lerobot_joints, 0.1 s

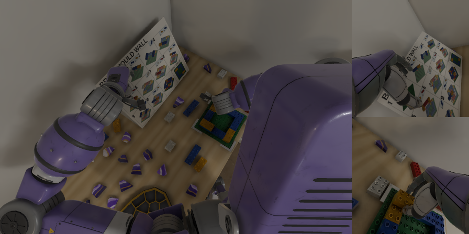R joints 130 35 -120 120 61 -92 141, 474 -163 45, 1 2 -100, 62 -78 -1, 25, tips 14 24 124, 24 64 126, 6 65 125, -10 43 56. L joints 128 67 -78 122 67 -70 49, 534 209 277, 25 -4 -97, -95 17 -26, 71, tips 15 -4 124, 24 -90 125, 6 -90 126, -10 -40 66. Torso joints 409. Base. Camera 197 125 769, 35 -7 -94, -27 -96 -2
{"right_j1.pos": 129.9, "right_j2.pos": 34.8, "right_j3.pos": -120.1, "right_j4.pos": 120.5, "right_j5.pos": 61.3, "right_j6.pos": -92.0, "right_j7.pos": 140.9, "right_grip.pos": 26, "right_thumb_x.pos": 14.2, "right_thumb_y.pos": 24.4, "right_thumb_z.pos": 124.2, "right_index_x.pos": 23.6, "right_index_y.pos": 64.2, "right_index_z.pos": 125.8, "right_middle_x.pos": 5.8, "right_middle_y.pos": 65.1, "right_middle_z.pos": 124.7, "right_ring_x.pos": -10.1, "right_ring_y.pos": 42.7, "right_ring_z.pos": 55.8, "left_j1.pos": 128.0, "left_j2.pos": 66.5, "left_j3.pos": -77.9, "left_j4.pos": 121.5, "left_j5.pos": 66.8, "left_j6.pos": -69.8, "left_j7.pos": 48.9, "left_grip.pos": 74, "left_thumb_x.pos": 14.8, "left_thumb_y.pos": -4.1, "left_thumb_z.pos": 124.3, "left_index_x.pos": 23.7, "left_index_y.pos": -90.0, "left_index_z.pos": 125.5, "left_middle_x.pos": 6.1, "left_middle_y.pos": -90.2, "left_middle_z.pos": 125.7, "left_ring_x.pos": -9.8, "left_ring_y.pos": -40.4, "left_ring_z.pos": 65.6, "t1.pos": 408.9, "forward.pos": 0.0, "left.pos": 0.0, "turn_left.pos": 0.0}

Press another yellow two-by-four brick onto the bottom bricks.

{"right_j1.pos": 129.8, "right_j2.pos": 34.8, "right_j3.pos": -120.1, "right_j4.pos": 120.3, "right_j5.pos": 61.3, "right_j6.pos": -91.9, "right_j7.pos": 140.8, "right_grip.pos": 11, "right_thumb_x.pos": 17.2, "right_thumb_y.pos": 52.4, "right_thumb_z.pos": 115.2, "right_index_x.pos": 21.6, "right_index_y.pos": 49.2, "right_index_z.pos": 120.8, "right_middle_x.pos": 5.8, "right_middle_y.pos": 52.2, "right_middle_z.pos": 119.7, "right_ring_x.pos": -10.1, "right_ring_y.pos": 42.7, "right_ring_z.pos": 55.8, "left_j1.pos": 128.0, "left_j2.pos": 66.5, "left_j3.pos": -77.9, "left_j4.pos": 121.5, "left_j5.pos": 66.8, "left_j6.pos": -69.8, "left_j7.pos": 48.9, "left_grip.pos": 74, "left_thumb_x.pos": 14.7, "left_thumb_y.pos": -4.0, "left_thumb_z.pos": 124.3, "left_index_x.pos": 23.7, "left_index_y.pos": -90.3, "left_index_z.pos": 125.5, "left_middle_x.pos": 6.1, "left_middle_y.pos": -90.7, "left_middle_z.pos": 125.8, "left_ring_x.pos": -9.9, "left_ring_y.pos": -40.7, "left_ring_z.pos": 65.2, "t1.pos": 409.0, "forward.pos": -0.2, "left.pos": -0.1, "turn_left.pos": 0.0}
